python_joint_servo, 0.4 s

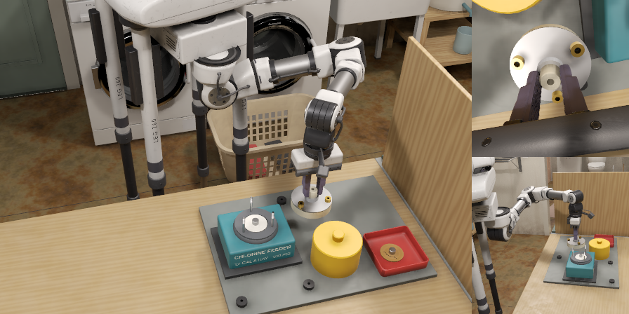R joints -66 101 75 120 72 96 -38, 639 30 131, 0 -1 -100, -32 -95 1, 23. Torso joints 593. Base. Camera 1411 -679 1110, -64 41 -65, 54 84 0
arm.servo_j([-1.158, 1.768, 1.316, 2.093, 1.265, 1.681, -0.657])
arm.gripper.move(0.023)
torso.move(0.593)
base.move(0.000, 0.000, 0.000)

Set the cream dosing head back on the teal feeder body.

arm.servo_j([-1.069, 1.875, 1.209, 2.011, 1.130, 1.742, -0.719])
arm.gripper.move(0.009)
